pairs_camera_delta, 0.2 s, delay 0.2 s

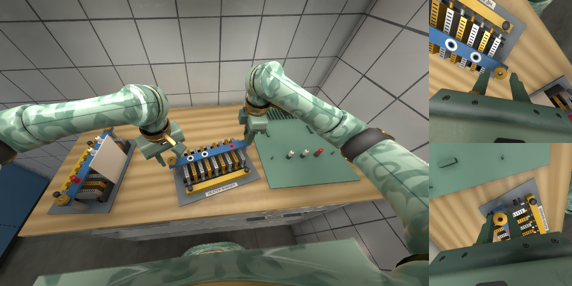R 120 -23 514, -1 61 79, 7 79 -61, 27. L -141 49 458, 0 61 80, -82 46 -35, 42. Base. Camera 517, 0 -61 -79

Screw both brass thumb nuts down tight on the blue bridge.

R: position x=-1 y=+9 z=+11 grip=-27 | L: position x=+0 y=+7 z=+10 rotation rx=+0.1 ry=+0.0 rz=+0.0 | base forward=+0 left=+0 turn_left=+0.0
